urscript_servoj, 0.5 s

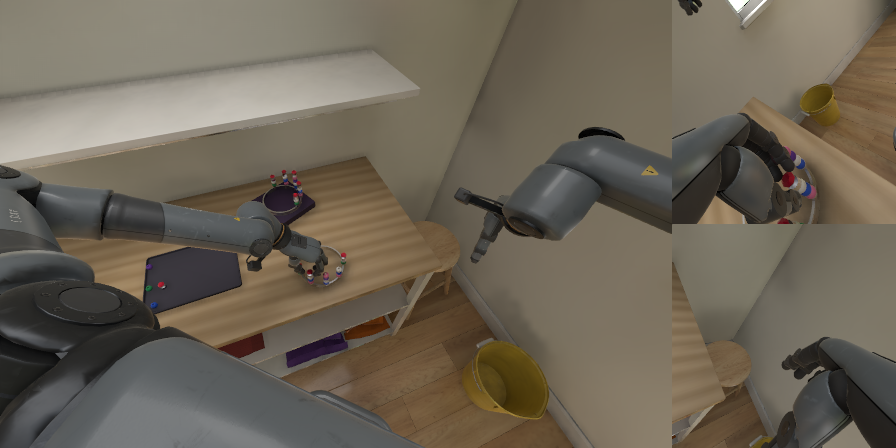R joints 70 71 -65 118 -125 81 -98, 520 -144 1073, 0 0 -100, 96 -28 0, 96, tips 17 -13 122, 29 106 123, 6 107 125, -18 107 121. L joints 34 85 -73 125 79 -23 -25, 414 222 869, 0 1 -100, -40 92 1, 20, tips 17 -28 124, 25 -66 125, 6 -65 125, -13 -40 65. Torso joints 751. Camera 121 27 1500, 58 23 -78, 36 -93 0
servoj([1.2204, 1.2310, -1.1423, 2.0669, -2.1847, 1.4155, -1.7032]) # right
rq_move(0) # right
set_thumb([0.017, -0.013, 0.122]) # right
set_index([0.029, 0.106, 0.123]) # right
set_middle([0.006, 0.107, 0.125]) # right
set_ring([-0.018, 0.107, 0.121]) # right
servoj([0.5858, 1.4853, -1.2758, 2.1781, 1.3846, -0.4058, -0.4352]) # left
rq_move(202) # left
set_thumb([0.017, -0.028, 0.124]) # left
set_index([0.025, -0.066, 0.125]) # left
set_middle([0.006, -0.065, 0.125]) # left
set_ring([-0.013, -0.040, 0.065]) # left
set_torso([0.751])

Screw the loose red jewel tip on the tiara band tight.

servoj([1.2199, 1.2326, -1.1422, 2.0677, -2.1850, 1.4144, -1.7032]) # right
servoj([-0.0298, 1.2997, -0.8218, 2.2416, 0.2934, -0.6220, 0.7623]) # left
set_thumb([0.017, -0.029, 0.124]) # left
set_index([0.026, -0.066, 0.125]) # left
set_ring([-0.013, -0.040, 0.066]) # left
